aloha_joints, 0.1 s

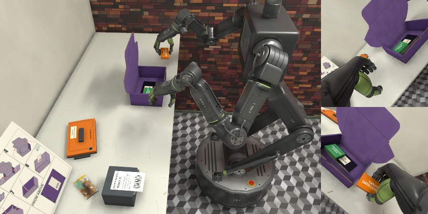R joints 37 30 -26 121 32 -98 30, 487 -166 941, 6 3 -100, 98 18 6, 41, tips 14 13 124, 21 69 126, 4 68 125, -12 67 122, -28 90 109. L joints 23 34 0 126 44 -99 9, 452 259 952, 9 -3 -100, -95 30 -9, 52, tips 15 -13 124, 21 -80 125, 4 -80 125, -13 -80 122, -27 -83 109. Torso joints 395. Base. Camera 360 1105 1711, 9 -73 -68, -99 -10 -2
[0.406, 0.588, 0.008, 2.205, 0.771, -1.728, 0.151, 0.54, 0.015, -0.013, 0.124, 0.021, -0.080, 0.125, 0.004, -0.080, 0.125, -0.013, -0.080, 0.122, -0.027, -0.083, 0.109, 0.645, 0.524, -0.448, 2.116, 0.558, -1.717, 0.529, 0.43, 0.014, 0.013, 0.124, 0.021, 0.069, 0.126, 0.004, 0.068, 0.125, -0.012, 0.067, 0.122, -0.028, 0.090, 0.109, 0.395, 0.000, 0.000, 0.000]

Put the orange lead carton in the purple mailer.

[0.404, 0.589, 0.011, 2.207, 0.773, -1.728, 0.151, 0.54, 0.015, -0.013, 0.124, 0.021, -0.081, 0.125, 0.004, -0.080, 0.125, -0.013, -0.081, 0.122, -0.028, -0.082, 0.109, 0.729, 0.373, -0.577, 2.009, 0.409, -1.764, 0.627, 0.27, 0.014, 0.027, 0.123, 0.021, 0.062, 0.124, 0.005, 0.065, 0.124, -0.012, 0.064, 0.121, -0.027, 0.090, 0.109, 0.395, 0.000, 0.000, 0.000]
